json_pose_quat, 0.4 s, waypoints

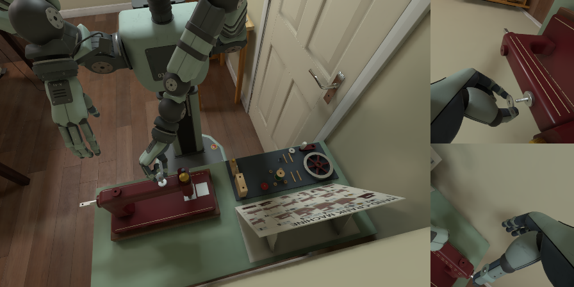R 438 -186 478, 0 0 -100, 100 0 0, 81, tips 13 -10 103, 18 89 104, 3 90 105, -11 90 102. L 463 -104 260, 55 11 -83, -26 96 -5, 10, tips 13 -22 104, 13 -54 106, 5 -37 60, -8 -34 53. Base. Camera 750 -7 849, -52 13 -85, 24 97 0
{"right": {"position": [0.438, -0.186, 0.478], "rotation": [0.001, -0.707, -0.707, 0.000], "gripper": 0.081, "thumb": [0.013, -0.010, 0.103], "index": [0.018, 0.089, 0.104], "middle": [0.003, 0.090, 0.105], "ring": [-0.011, 0.090, 0.102]}, "left": {"position": [0.463, -0.104, 0.260], "rotation": [0.290, -0.133, 0.948, 0.015], "gripper": 0.010, "thumb": [0.013, -0.022, 0.104], "index": [0.013, -0.054, 0.106], "middle": [0.005, -0.037, 0.060], "ring": [-0.008, -0.034, 0.053]}, "base": [0.000, 0.000, 0.000]}

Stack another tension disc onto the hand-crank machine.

{"right": {"position": [0.437, -0.186, 0.478], "rotation": [0.000, -0.707, -0.707, 0.001]}, "left": {"position": [0.463, -0.104, 0.252], "rotation": [0.288, -0.135, 0.948, 0.010], "gripper": 0.000, "thumb": [0.013, -0.027, 0.104], "index": [0.013, -0.050, 0.105]}}
